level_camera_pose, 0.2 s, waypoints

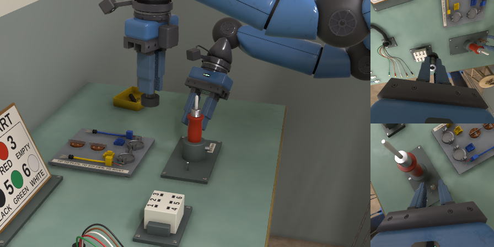R 46 525 1220, -32 82 -48, -83 0 56, 32. L -45 353 979, 0 100 0, 57 0 82, 16. Base. Camera 593, 2 40 92, 100 -5 0
R512631555468582452417500556032 L489588495500600500557500582016 B500500500

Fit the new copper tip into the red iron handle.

R512632555468582452417500556000 L489588495500600500557500582000
